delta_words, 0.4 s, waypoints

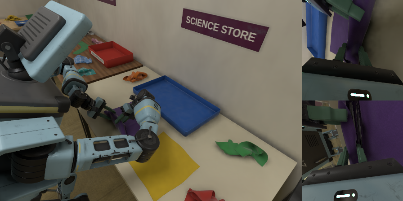R -161 674 663, -70 68 -19, 57 70 43, 25. L -217 676 723, 71 69 18, -58 70 -42, 37. Base. Camera 714, 1 62 79, 100 -2 0

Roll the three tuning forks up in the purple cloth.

R right 0 tipaway 1 close 6 L right 0 tipaway 0 close 10
